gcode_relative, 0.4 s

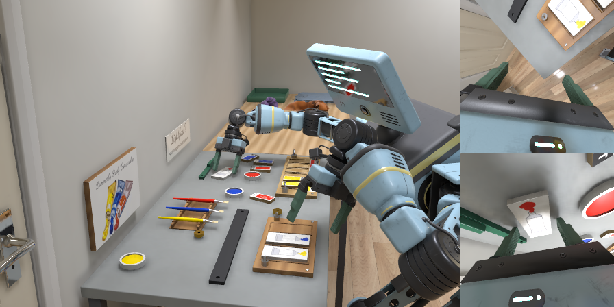R 547 -558 24, 30 39 -87, -79 61 0, 76. L 448 257 174, 40 1 -92, -90 -17 -40, 110. Base. Camera 762 1204 644, -13 -95 -30, -99 14 -1

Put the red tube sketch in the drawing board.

T1 G91 G1 X-0.1 Y-0.3 Z-8.4
